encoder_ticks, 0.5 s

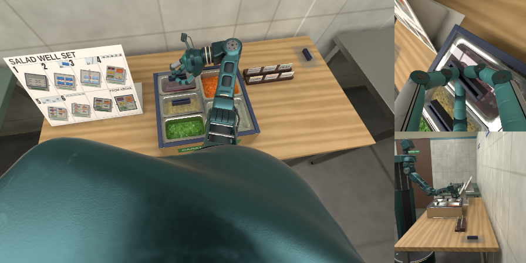R joints -19 42 65 85 -106 94, 473 348 166, -25 62 -74, 53 -55 -64, 11, tips 0 -11 150, 13 8 150, -13 8 151. Torso joints 644. Base. Camera 82 29 716, 35 20 -91, 49 -87 0
1834,2527,2788,3017,843,3118,11,0,-11,150,13,8,150,-13,8,151,644,0,0,2048

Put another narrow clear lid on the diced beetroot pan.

1842,2547,2705,3046,833,3078,0,-1,-11,150,-7,5,141,9,2,137,644,0,0,2048
